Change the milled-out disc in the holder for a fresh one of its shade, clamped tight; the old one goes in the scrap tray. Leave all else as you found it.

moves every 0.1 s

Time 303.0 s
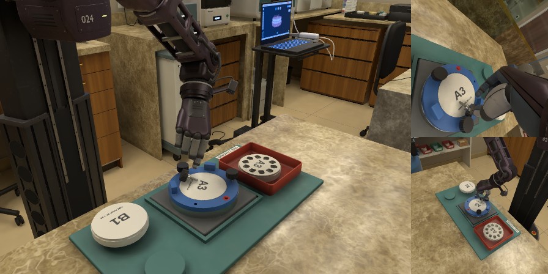C527 R496584388482598499508500400008t513524604i513554605m505537563r492534555l482533550e465494379

R500506501
hold
hold
hold
hold
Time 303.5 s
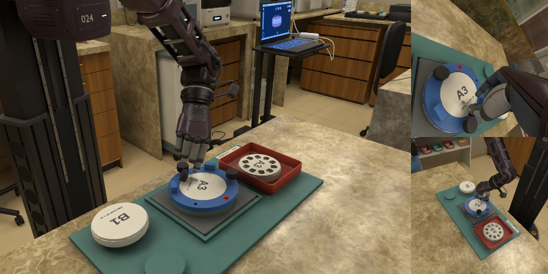C527 R496586388483598499507500400008t513524604i513554605m505537563r492534555l482533550e466495381

R498504501
R497509501
R496513501
R496514501
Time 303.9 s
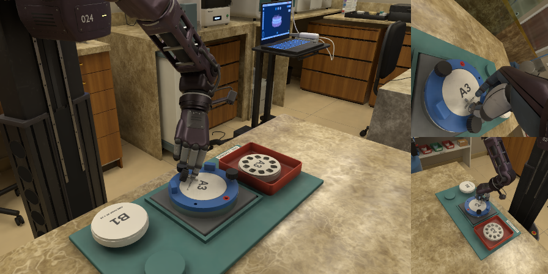C527 R495590388483598499507500400008t513524604i513554605m505537563r492534555l482533550e466497381

R497512501
R498509501
R499505501
R499502501500500500500
